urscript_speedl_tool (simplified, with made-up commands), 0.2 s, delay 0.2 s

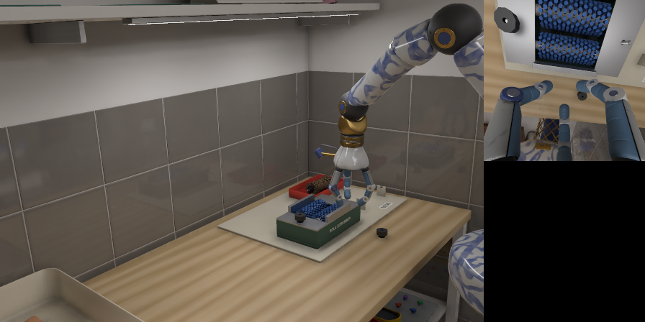R 266 467 1182, -1 100 2, 89 0 45, 44, tips 0 -30 147, 26 15 146, -26 15 146. Base. Camera 586, -1 28 96, 100 4 0

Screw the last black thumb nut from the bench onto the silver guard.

speedl(in_tool([-0.121, 0.107, 0.036, -0.02, 0.00, -2.08]), a=5)
rq_move(177)
set_thumb([0.000, 0.000, 0.000])
set_index([0.000, 0.000, 0.000])
set_middle([0.000, 0.000, 0.000])
set_base([0.000, 0.000, 0.00])
